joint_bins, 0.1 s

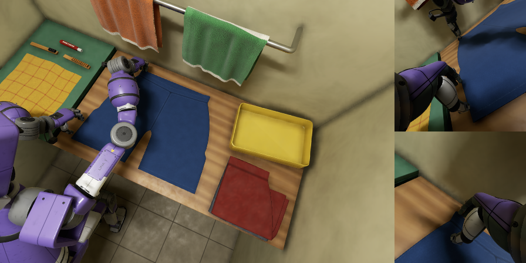R joints 121 24 -71 50 53 -70 39, 768 -209 52, 0 0 -100, 98 -21 0, 56, tips 15 12 124, 21 82 125, 4 83 125, -12 83 122. L joints 118 26 -75 132 53 -102 82, 437 -15 58, 0 0 -100, -97 25 0, 56, tips 15 -11 124, 21 -82 125, 4 -83 125, -12 -83 122. Torso joints 256. Base. Camera 191 -574 987, 33 1 -94, 19 -98 5

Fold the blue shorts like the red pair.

127 126 128 125 127 130 127 148 128 128 128 128 128 128 128 128 128 128 128 128 125 129 126 131 124 131 128 150 128 128 128 128 128 128 128 128 128 128 128 128 128 128 128 128
